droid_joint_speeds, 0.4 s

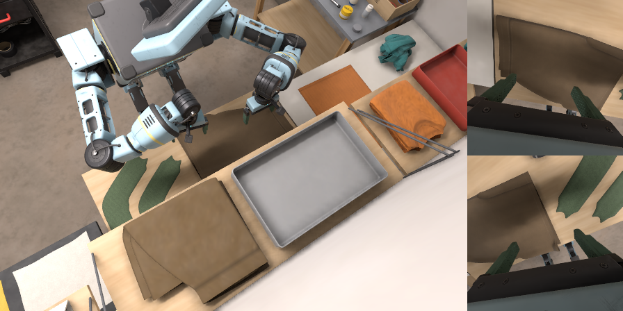R joints 118 20 -68 113 91 -112 105, 426 -56 934, 5 -2 -100, -23 -97 0, 110. L joints 114 44 -61 112 88 -114 63, 487 222 937, 5 3 -100, -4 -100 -3, 110. Torso joints 315. Base. Camera 858 -264 1988, -24 27 -93, 54 84 10

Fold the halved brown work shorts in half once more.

[0.02, 0.05, -0.05, 0.11, 0.05, 0.08, 0.04, 0.12, 0.15, -0.13, -0.22, -0.13, 0.03, 0.09, 0.05, 0.12, 0.002, 0.001, -0.001, 0.000]
